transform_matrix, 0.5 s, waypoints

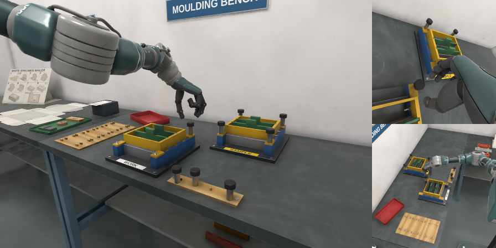R 600 -399 140, 1 0 -100, 81 -59 1, 40, tips 14 19 125, 23 74 125, 6 74 125, -10 40 66, -21 39 60. Base. Camera -40 -820 347, 79 54 -30, 56 -83 -3
matrix: 0.590 0.807 0.010 0.600 0.807 -0.590 0.001 -0.399 0.007 0.008 -1.000 0.140; gripper: 0.040; thumb: 0.014 0.019 0.125; index: 0.023 0.074 0.125; middle: 0.006 0.074 0.125; ring: -0.010 0.040 0.066; little: -0.021 0.039 0.060
base: 0.000 0.000 0.000

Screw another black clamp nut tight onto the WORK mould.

matrix: -0.025 1.000 0.004 0.553 1.000 0.025 0.003 -0.433 0.003 0.004 -1.000 0.140; index: 0.023 0.075 0.125; middle: 0.006 0.074 0.126; ring: -0.010 0.040 0.065
